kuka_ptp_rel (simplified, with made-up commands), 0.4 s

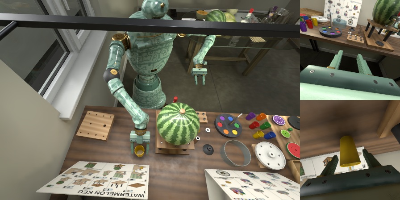R joints 102 30 -119 55 -130 52 -120, 761 -362 59, 60 -29 -74, 44 90 0, 76. L joints 38 81 -64 136 -18 -38 -77, 479 247 96, 87 -39 -32, -42 -91 -2, 44. Torso joints 251. Base. Camera 958 -393 877, -51 23 -83, 40 92 1

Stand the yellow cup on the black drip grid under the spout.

R: PTP_REL {A1 0.03, A2 0.07, A3 -0.01, A4 0.07, A5 0.02, A6 0.02, A7 -0.03}
R: GRIP(49.8)
